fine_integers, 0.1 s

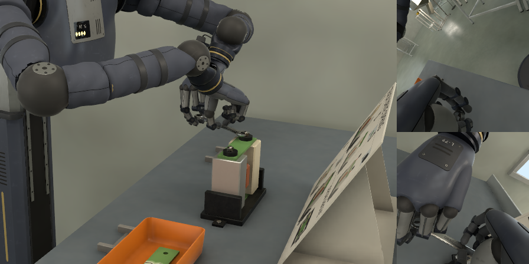R 485 23 139, -7 14 -99, 38 92 10, 3, tips 17 33 106, 19 56 109, 6 45 64, -10 42 58, -21 41 52. L 399 55 139, 12 -6 -99, 38 93 0, 7, tips 15 -36 124, 24 -58 126, 7 -58 126, -10 -40 66, -22 -39 60. Base. Camera 1103 -1195 585, -46 83 -32, 87 50 3
48463,2307,13895,-5792,-29824,-1813,261,1692,3297,10629,1899,5639,10861,609,4477,6420,-1031,4207,5759,-2148,4138,5194,39882,5525,13866,5765,29518,-456,699,1511,-3603,12414,2359,-5767,12558,664,-5837,12587,-986,-4036,6621,-2167,-3901,5994,0,0,0

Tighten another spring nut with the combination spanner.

48443,2354,13822,-5781,-29827,-1807,0,1757,3437,10510,1887,5220,10639,610,4487,6422,-1050,4226,5747,-2092,4101,5211,39995,5514,13863,5760,29522,-462,518,1435,-3654,12408,2342,-5825,12547,610,-5744,12521,-988,-4035,6625,-2148,-3902,6005,-4,0,4
